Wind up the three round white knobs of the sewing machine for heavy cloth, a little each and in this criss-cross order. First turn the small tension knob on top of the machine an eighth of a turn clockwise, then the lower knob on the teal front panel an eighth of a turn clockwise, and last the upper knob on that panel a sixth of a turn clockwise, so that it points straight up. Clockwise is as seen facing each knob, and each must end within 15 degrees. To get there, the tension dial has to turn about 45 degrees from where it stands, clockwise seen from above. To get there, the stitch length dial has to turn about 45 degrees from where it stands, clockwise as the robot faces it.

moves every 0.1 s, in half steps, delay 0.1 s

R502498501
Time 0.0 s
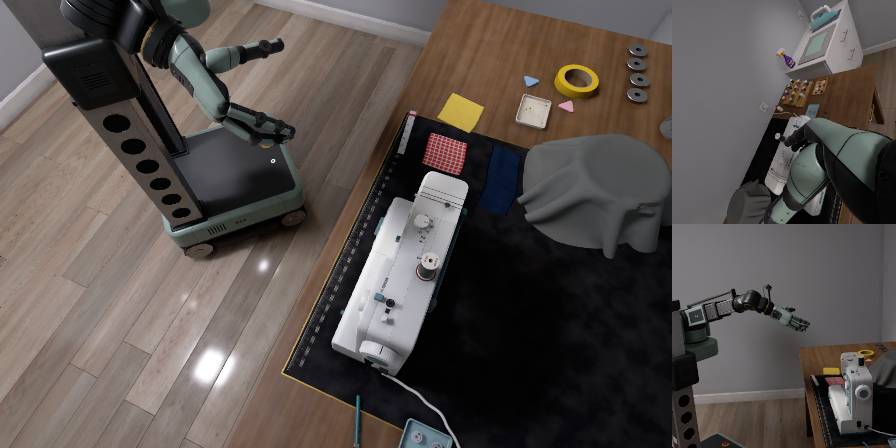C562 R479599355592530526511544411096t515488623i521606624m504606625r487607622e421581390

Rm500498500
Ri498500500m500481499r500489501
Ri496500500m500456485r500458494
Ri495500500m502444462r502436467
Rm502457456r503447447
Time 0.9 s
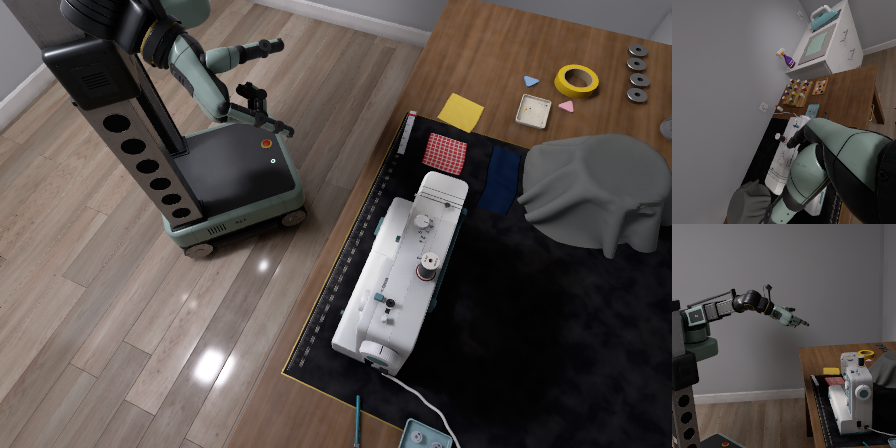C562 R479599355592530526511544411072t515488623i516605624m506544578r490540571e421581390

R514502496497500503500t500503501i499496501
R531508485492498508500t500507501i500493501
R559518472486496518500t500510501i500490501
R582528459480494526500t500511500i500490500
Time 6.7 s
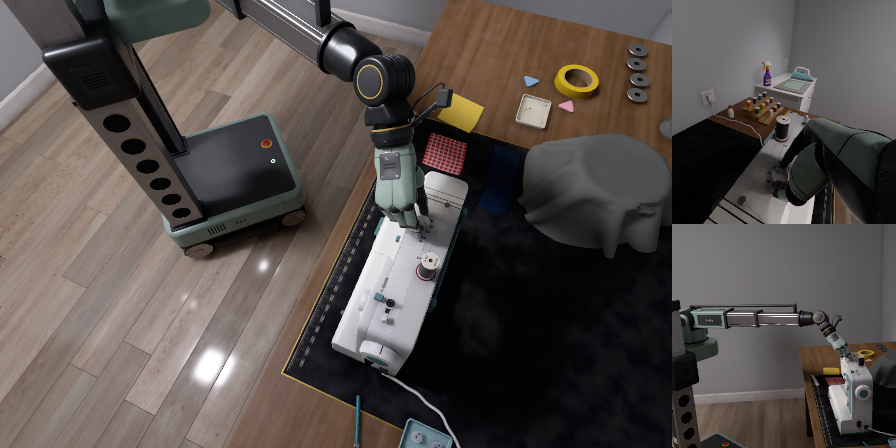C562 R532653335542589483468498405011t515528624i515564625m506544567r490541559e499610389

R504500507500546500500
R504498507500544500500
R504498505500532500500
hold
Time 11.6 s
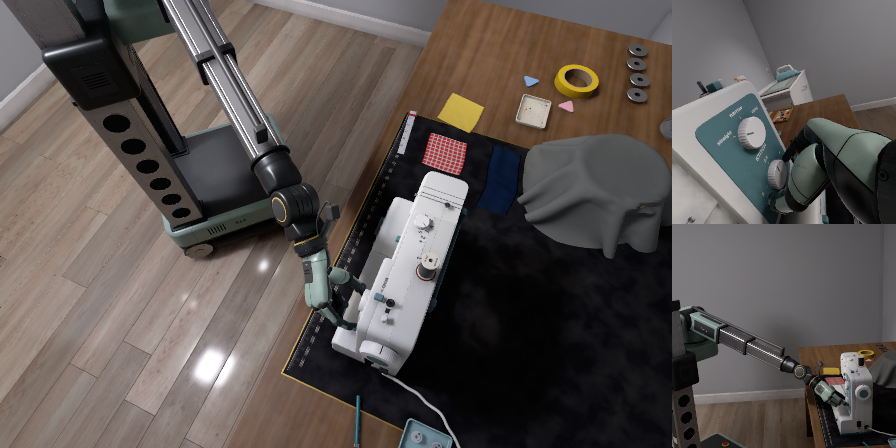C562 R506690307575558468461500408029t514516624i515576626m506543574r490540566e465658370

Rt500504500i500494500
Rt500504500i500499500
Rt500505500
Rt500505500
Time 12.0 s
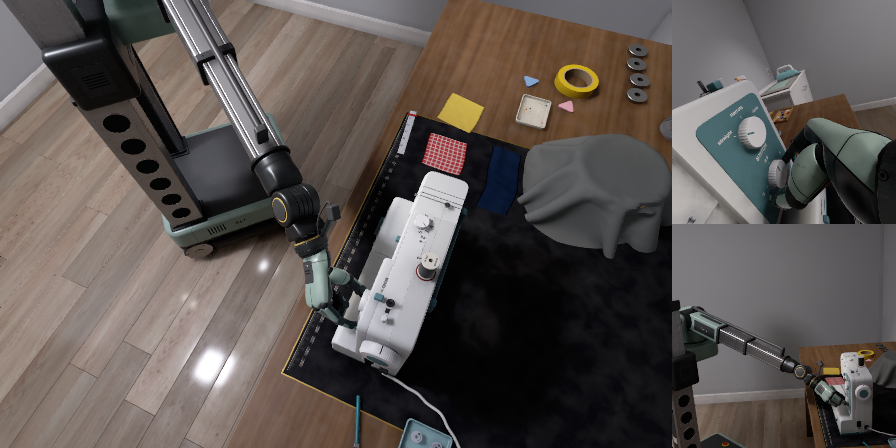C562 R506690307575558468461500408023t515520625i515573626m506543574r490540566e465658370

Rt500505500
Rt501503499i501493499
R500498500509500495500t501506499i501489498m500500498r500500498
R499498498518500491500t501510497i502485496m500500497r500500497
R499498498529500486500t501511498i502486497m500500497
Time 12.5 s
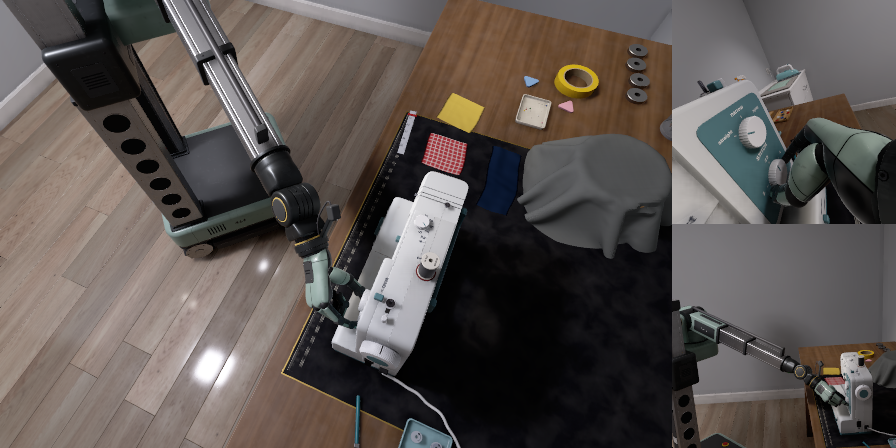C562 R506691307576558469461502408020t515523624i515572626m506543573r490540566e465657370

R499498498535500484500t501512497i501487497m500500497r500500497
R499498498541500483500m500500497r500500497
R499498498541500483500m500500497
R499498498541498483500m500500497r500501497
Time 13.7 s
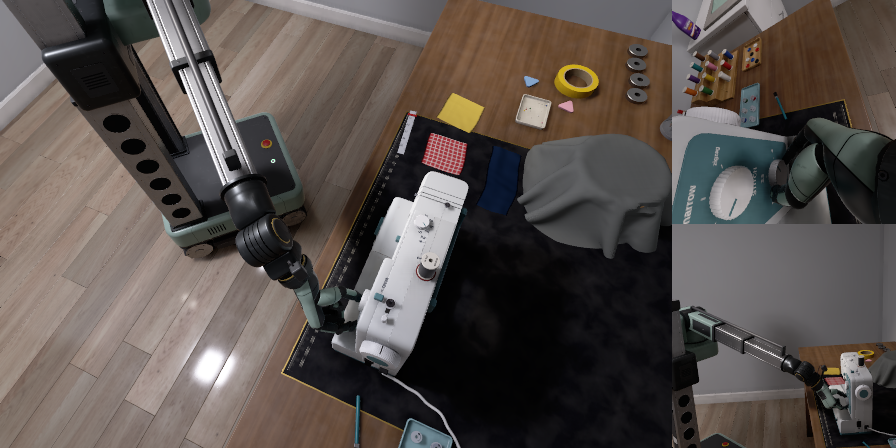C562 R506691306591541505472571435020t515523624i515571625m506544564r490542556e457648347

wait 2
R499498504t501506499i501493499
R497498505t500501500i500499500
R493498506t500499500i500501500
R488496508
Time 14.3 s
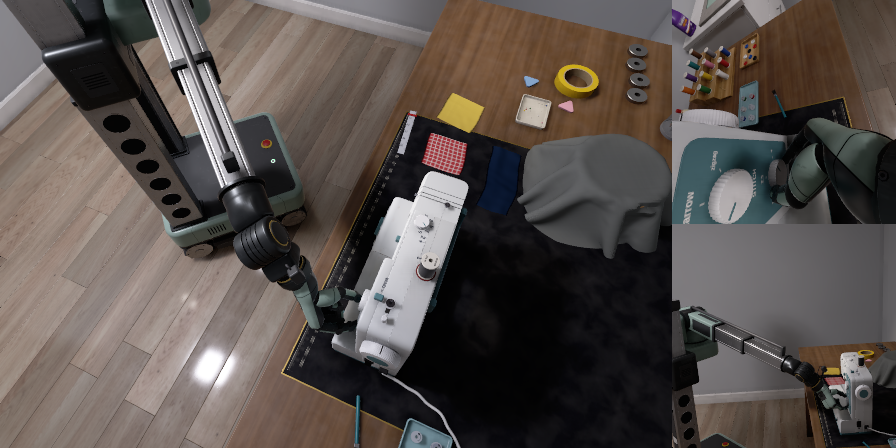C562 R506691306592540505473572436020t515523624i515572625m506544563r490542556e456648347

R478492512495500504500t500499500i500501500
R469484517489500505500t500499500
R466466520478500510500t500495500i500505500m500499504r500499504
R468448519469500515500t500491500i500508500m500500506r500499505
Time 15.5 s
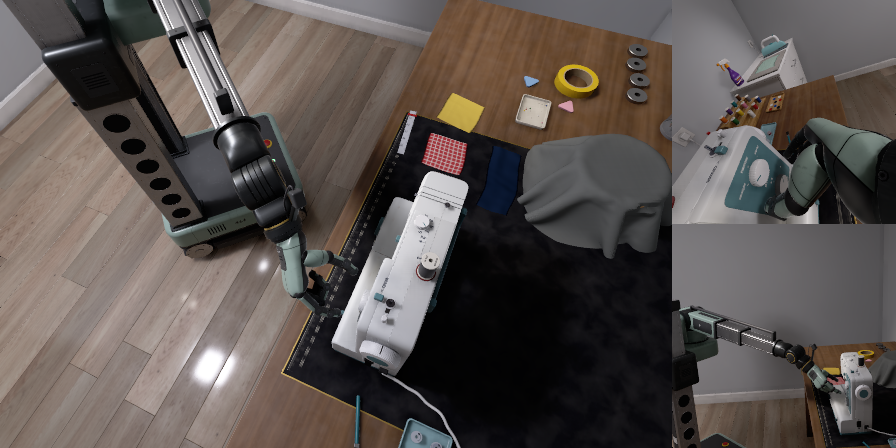C562 R499671309582555483462529412041t515508624i514585625m506544574r490540566e456635366

hold
hold
hold
R508500500t500502500i500499500
R515500496t500505500i500495500
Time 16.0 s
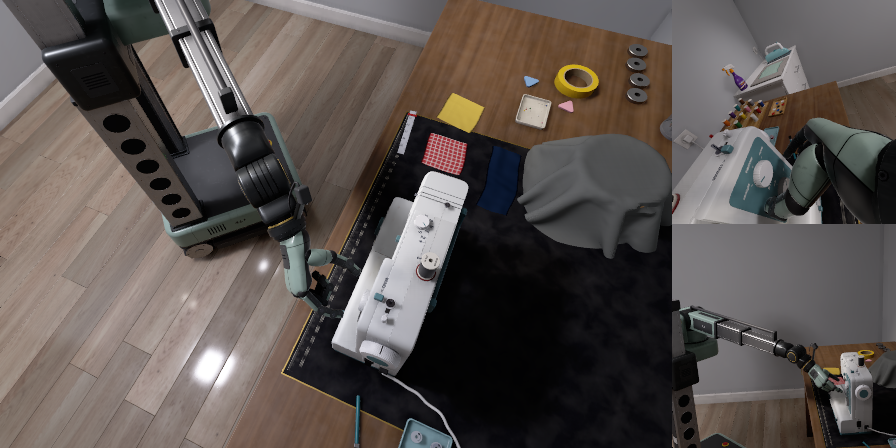C562 R500671309581556482462526411041t515508624i514585625m506544574r490540566e457635367

R523500494
R525498491t500505500i500495500
R523498494t500504500i500495500
R519498495t500504500i500495500
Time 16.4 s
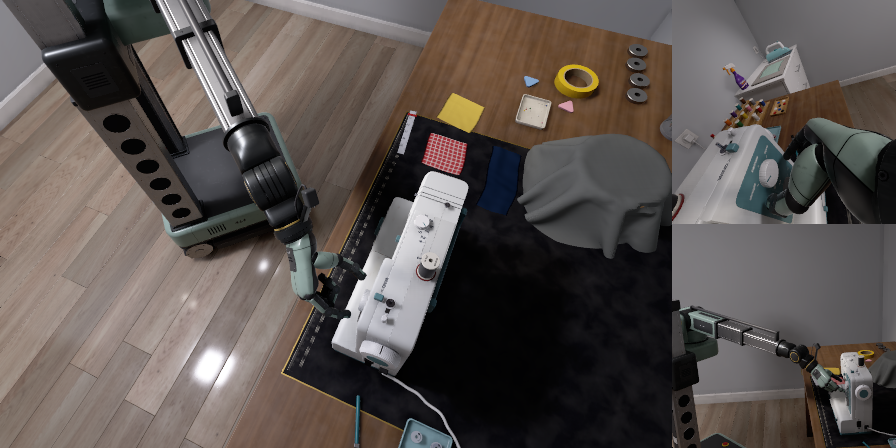C562 R503671308581555482462526411034t515513624i515580625m506544574r490540566e459635365

R514498496t500503500i500495500
R510496497t500504500i500494500
R506496500t500504500i500494500
R504498501t500504500i500494500
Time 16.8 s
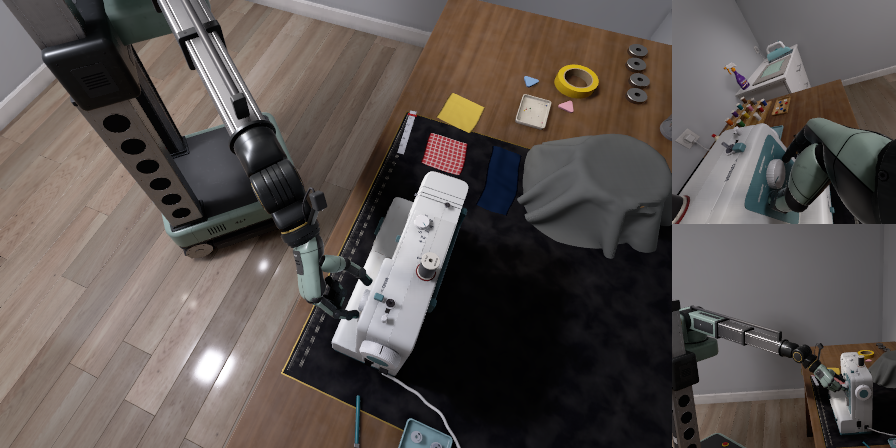C562 R506671307581556482462526411027t515517624i515574626m506544574r490540566e462635364

Rt500504500i500499500
Rt500504500
Rt500504500
R503498503502500499500t500501500
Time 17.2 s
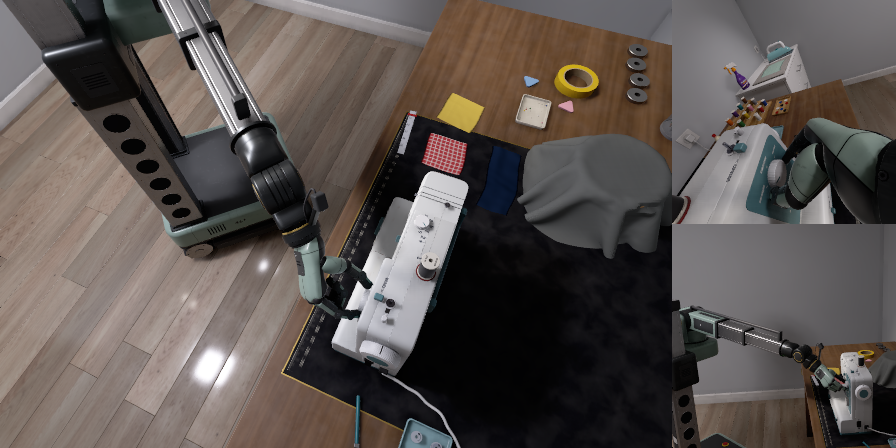C562 R506671306581555482462526411022t515522624i515573626m506544574r490540566e462635364

R502498501509500495500t501503500i501493499
R502498499518500491500t501507499i502488498m500500498r500500497
R499498498528500488500t501510498i502485497m500500497
R499498498536500486500m500500497r500500497
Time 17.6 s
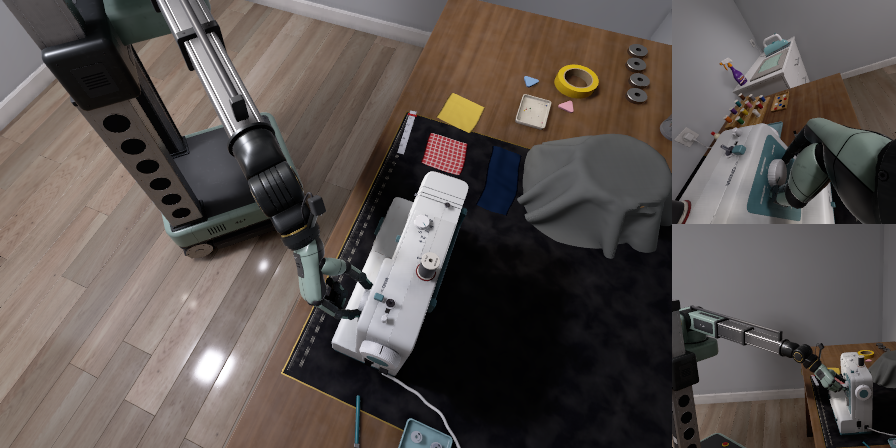C562 R506671306583554485463533413020t515523624i515571626m506544573r490540565e462635362

R499498498539500483500t501511498m500500497r500500497
R499500498541500483500m500500497
R500500500541500483500m500500497r500500497
R500500500541498483500t502511498m500500497r500501497
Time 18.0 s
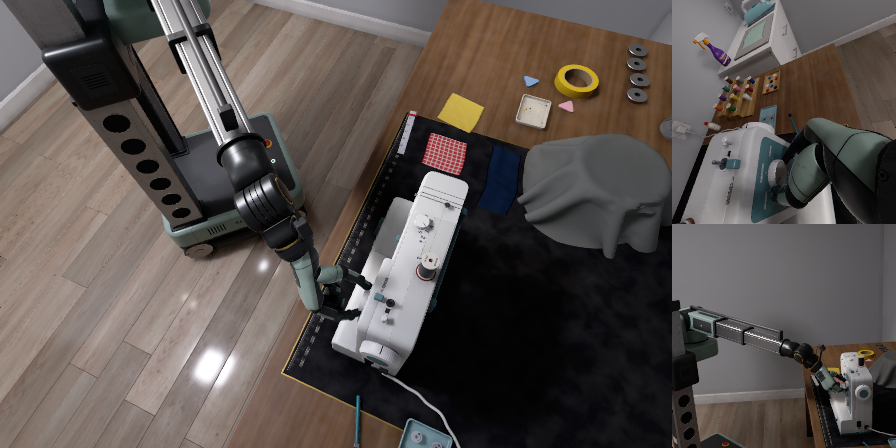C562 R506671306588547497467557425020t514523624i515570626m507544569r490540561e459632355

R500500500539498483500
R500500500539498483500m500500497r500501497
R500500500541500483500
R500500500541500483500m500500497r500501498
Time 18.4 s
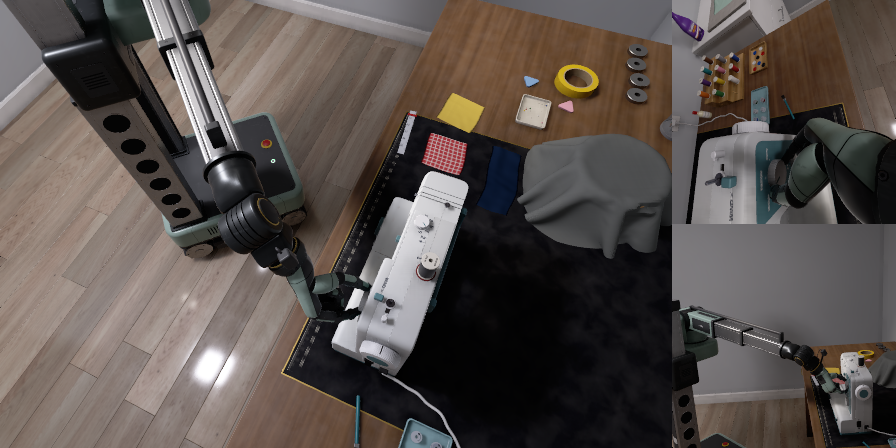C562 R506671306593537508475577441020t515523624i515571626m507544566r490542558e456631345

R500500500541500483500
R500500500539500483500
R500502500539500483500m500501499r500501499
R500502500537498484500
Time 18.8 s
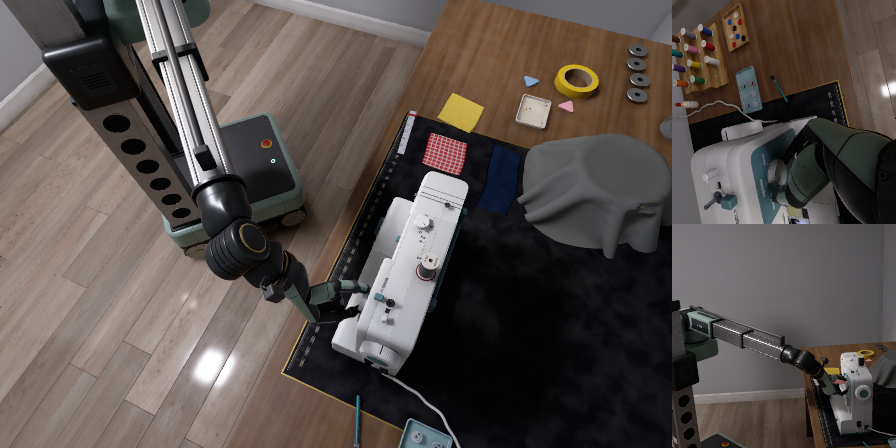C562 R506671306596523515484592463019t515523624i515571626m507544563r490542556e452632336

R501500502526498489500
hold
hold
R502498501500500500500
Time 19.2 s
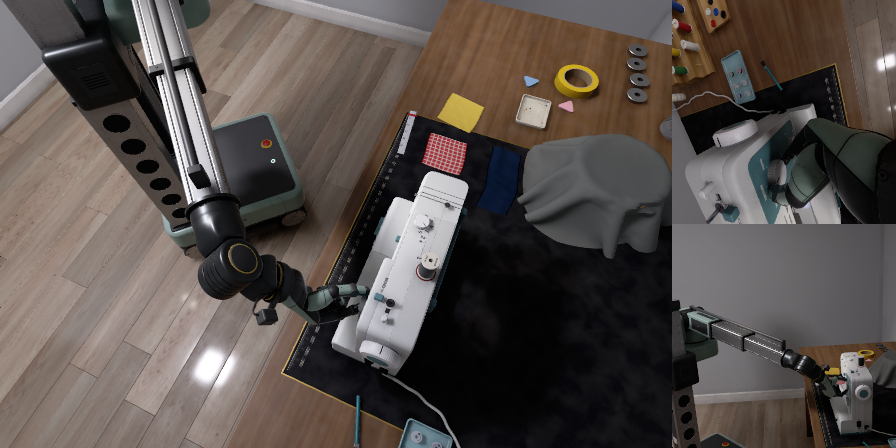C562 R506671306597515519490597477020t515523624i515571626m507545563r490543556e450635330

hold
hold
hold
hold
hold
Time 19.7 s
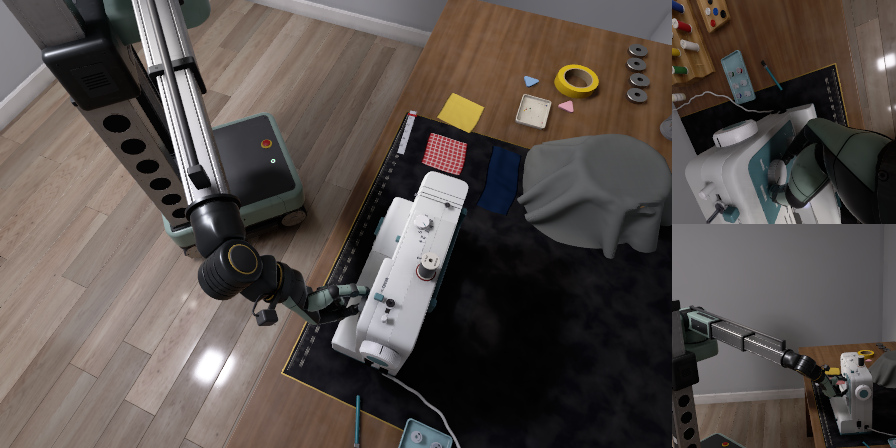C562 R506671306597514519490597477020t515523624i515570626m507545563r490543556e450635330

R501498502t501508498i501491498
R499498504t500502500i500497500
R493498506t500499500i500501500
R488496508
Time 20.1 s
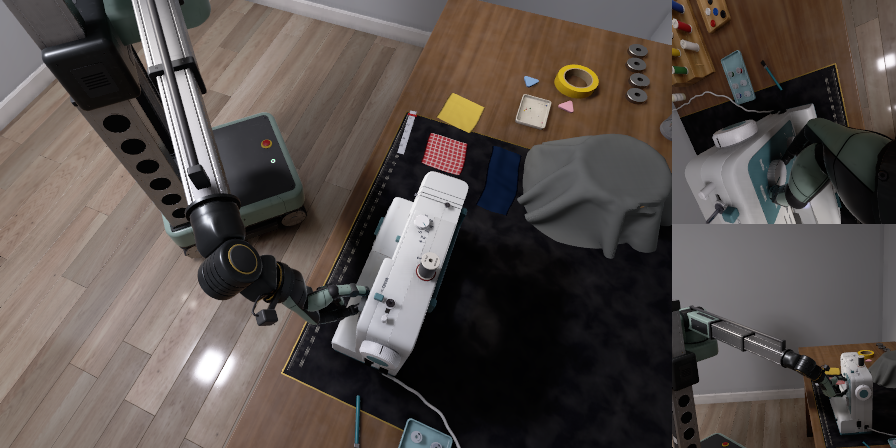C562 R506672306597515519490597477021t515522625i515571626m507545563r490543556e450635330

R480496512i500501500
R473494516t500499500i500501500
R464492520494500502500t500496500i500505500m500499505r500498504
R454484523487500506500t500493500i500507500m500498507r500499505
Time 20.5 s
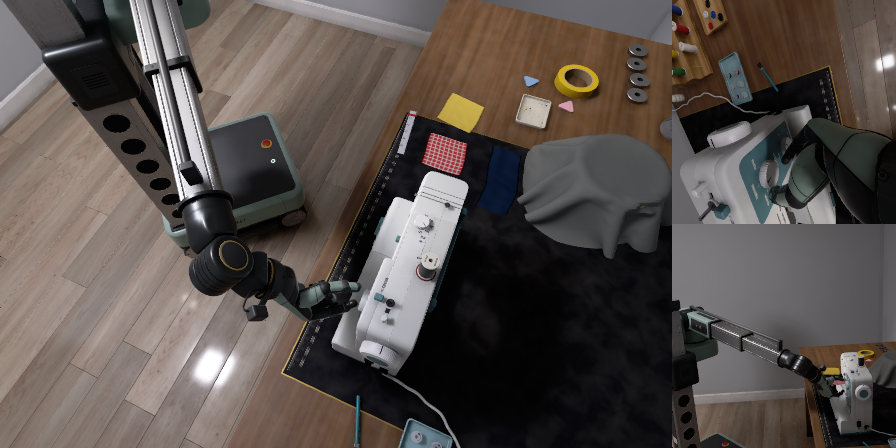C562 R502671308597515519490597477023t515521625i515572626m507545563r490543556e447635331

R445474527478500510500t500490500i500510500m500498508r500499505
R438464531470500512500t500489500i500511500m500500506r500499506
R435454534468500513500t500488500i500511500m500501505r500499505
R438446531468500513500t500488500i500511500r500499504
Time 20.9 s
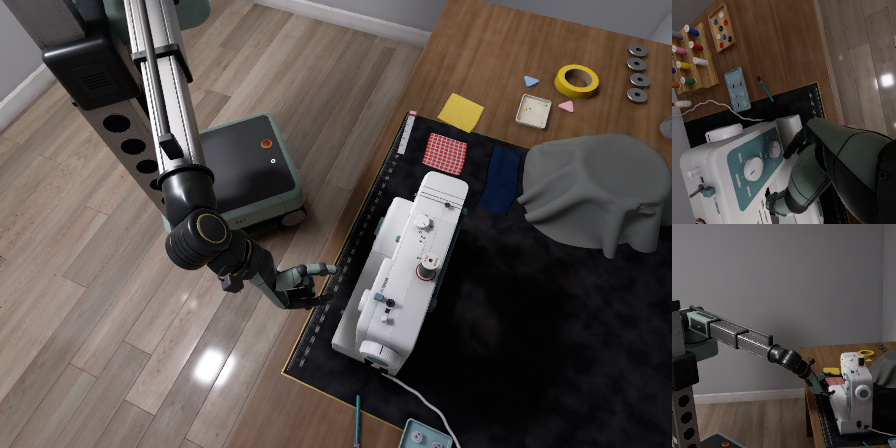C562 R491667312596523516485592463038t515510625i515584626m507543572r490541563e440630340

R444442530473500514500t500488500i500511500
R451442526475500513500t500491500i500509500
R458446522478500510500r500500501
R468454519483500507500t500498500
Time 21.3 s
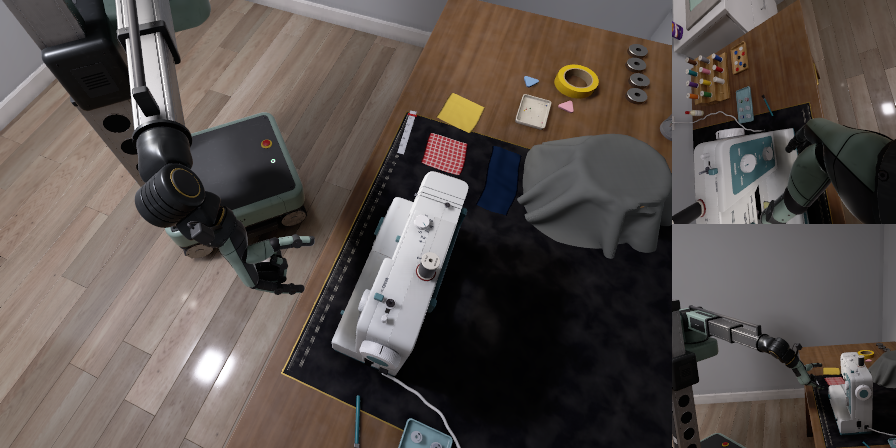C562 R481658317594533511478583448059t515497625i515598626m507544574r490540565e432620351

R477462515487500506500
R484472511490500503500
R491484506494500502500
hold
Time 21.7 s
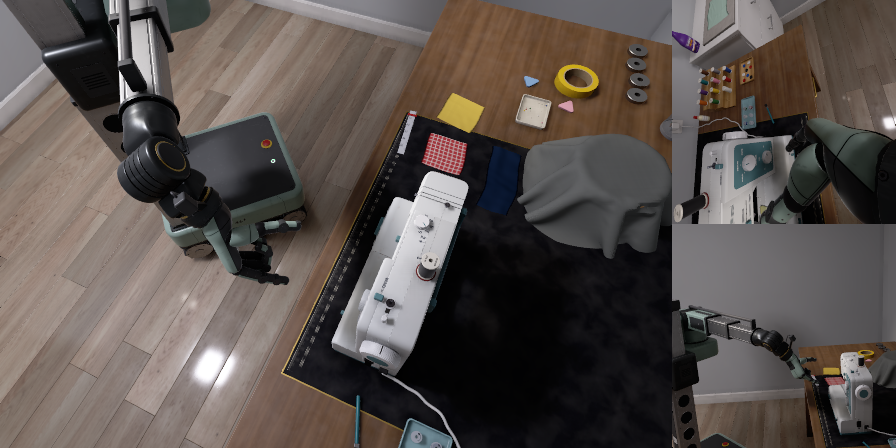C562 R476652319593536509475577442061t515495625i515598626m507544574r490541566e429614357

hold
hold
hold
hold
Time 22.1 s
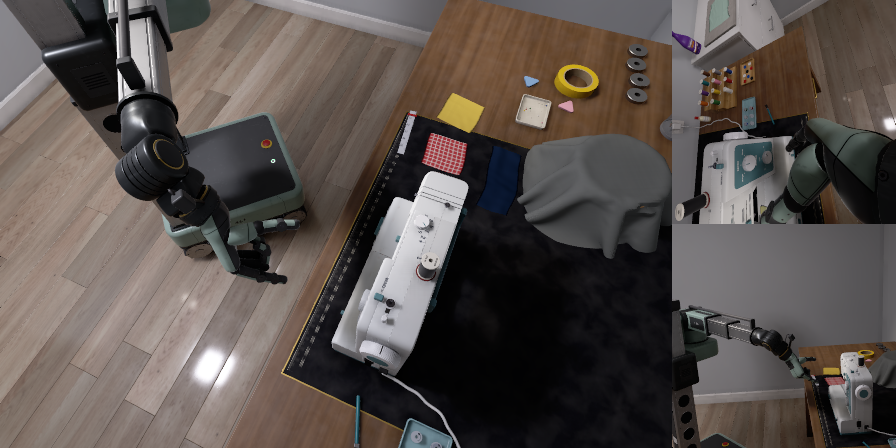C562 R476651319593536509475577441061t515496625i515598626m507544574r490541566e428614358

hold
hold
hold
hold
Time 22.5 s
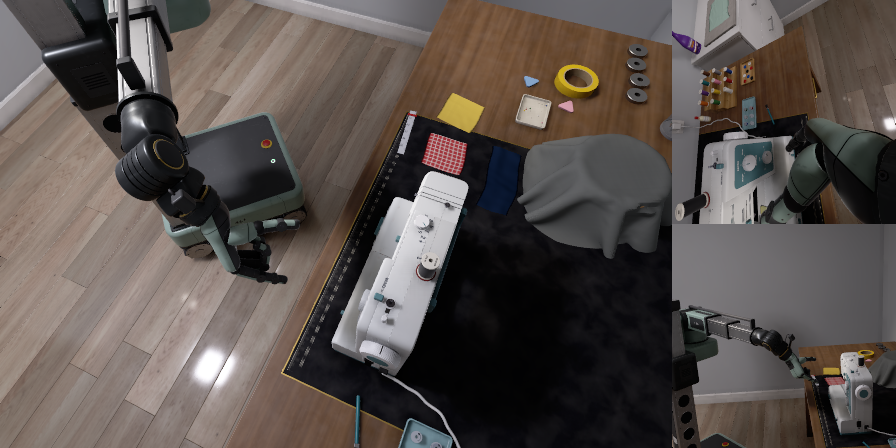C562 R476651319593536509475577442061t515496625i515598626m507544574r490541566e428614358

hold
hold
hold
hold
hold
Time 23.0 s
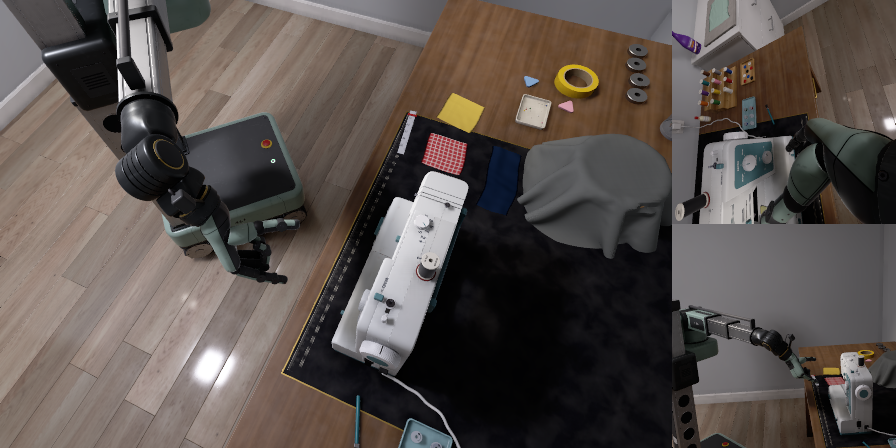C562 R476651319593536509475577442061t515496625i515598626m507544574r490541566e428614358

hold
hold
hold
hold
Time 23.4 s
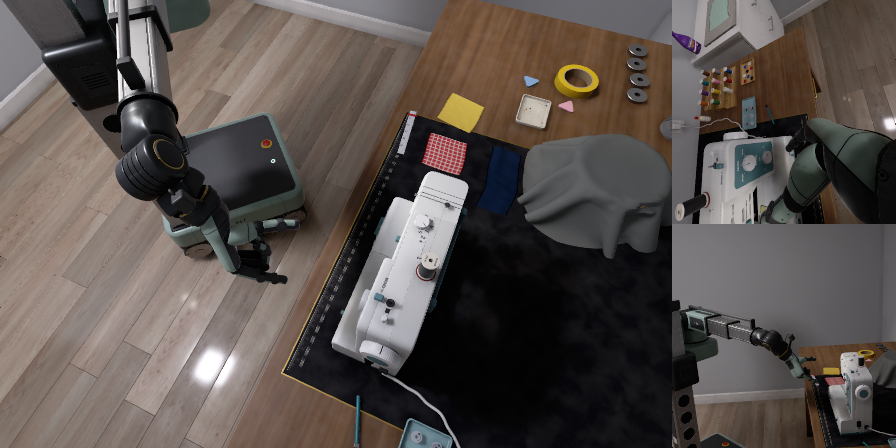C562 R476651319593536509475577442061t515496625i515598626m507544574r490541566e428614358

done
